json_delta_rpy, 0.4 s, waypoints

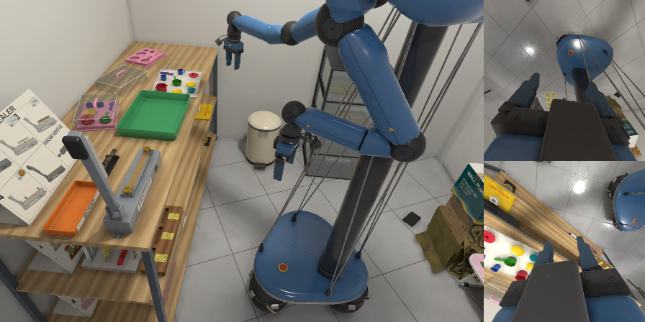R 678 -337 185, 0 0 -100, -96 28 0, 48. L 150 216 146, 0 0 -100, 0 -100 0, 94. Base. Camera -97 1051 890, 34 -69 -65, -87 -48 6

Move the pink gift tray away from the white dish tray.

{"right": {"position": {"x": -0.5, "y": 0.0, "z": 0.4}}, "left": {"position": {"x": -0.5, "y": 0.0, "z": 0.1}}, "base": {"forward": 78.1, "left": -69.8, "turn_left": 3.5}}
